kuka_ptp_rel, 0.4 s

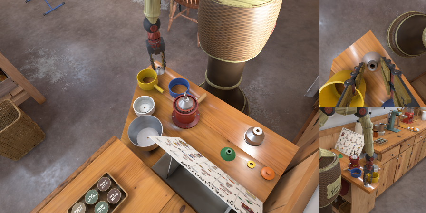R joints 134 39 44 87 1 9 -86, -305 -348 42, 0 0 -100, 75 66 0, 42. Torso joints 410. Base. Camera 209 -1047 921, -35 43 -83, 87 49 -11

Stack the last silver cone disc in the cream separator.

PTP_REL {A1 -0.06, A2 0.16, A3 -0.08, A4 -0.16, A5 0.01, A6 0.17, A7 0.06}
GRIP(16.0)
